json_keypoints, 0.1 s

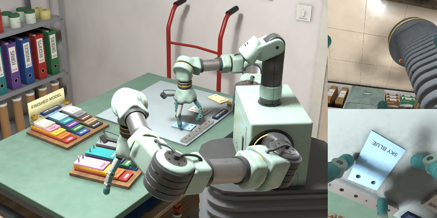R 230 -567 882, -3 -4 -100, -50 -86 5, 86, tips 0 -51 146, 44 26 147, -44 25 146. L 427 149 1049, 0 0 -100, 0 -100 0, 142, tips 0 82 147, 71 -41 147, -71 -41 147. Base. Camera 369 1353 1840, -2 -90 -43, -100 3 -1
{"right": {"points": [233.3, -561.7, 1002.0, 256.6, -521.0, 879.4, 203.1, -612.6, 884.9], "thumb": [0.0, -51.5, 146.5], "index": [44.1, 25.7, 146.5], "middle": [-44.0, 25.5, 146.2]}, "left": {"points": [427.3, 149.2, 1169.2, 427.1, 68.3, 1049.1, 427.0, 230.4, 1049.3], "thumb": [0.0, 82.0, 146.6], "index": [71.1, -41.0, 146.5], "middle": [-71.1, -41.0, 146.5]}, "base": [0.0, 0.0, 0.000]}

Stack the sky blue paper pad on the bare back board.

{"right": {"points": [233.6, -561.7, 985.3, 257.4, -520.9, 862.8, 203.6, -612.8, 868.1], "thumb": [0.0, -51.7, 146.5], "index": [44.3, 25.9, 146.5], "middle": [-43.7, 24.8, 146.2]}, "left": {"points": [427.3, 149.0, 1169.6, 427.3, 68.2, 1049.5, 427.2, 230.3, 1049.8]}, "base": [0.1, 0.1, 0.000]}
